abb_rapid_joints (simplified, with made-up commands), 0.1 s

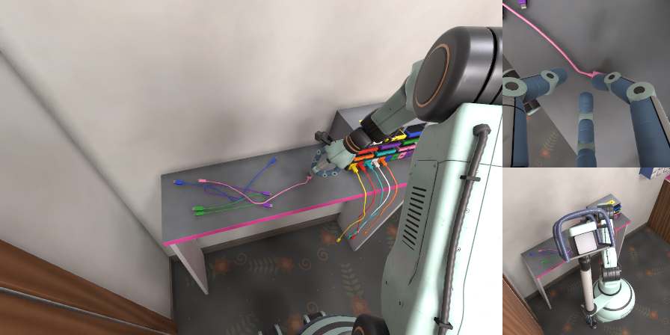R joints 31 32 104 45 48 1, 466 -155 921, 23 41 -88, 45 -85 -28, 26, tips 0 -32 147, 13 8 146, -13 8 147. Torso joints 278. Base. Head -15 50. Camera 47 190 1524, 62 -17 -77, -26 -97 0
MoveAbsJ [31.1,31.7,104.0,44.9,48.3,0.9], v10, fine, tool0;
g_MoveTo 26.1;
Set_thumb [0.0,-32.2,146.8];
Set_index [13.5,7.8,146.4];
Set_middle [-13.4,7.6,146.9];
Set_torso [278.4];
Set_base [0.0,0.0,0.0];
Set_head [-15.1,50.0];

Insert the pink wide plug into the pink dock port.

MoveAbsJ [30.0,32.0,102.8,41.4,48.1,-10.5], v150, fine, tool0;
g_MoveTo 25.8;
Set_thumb [0.0,-32.6,147.0];
Set_index [13.2,7.5,146.2];
Set_middle [-13.2,7.8,146.9];
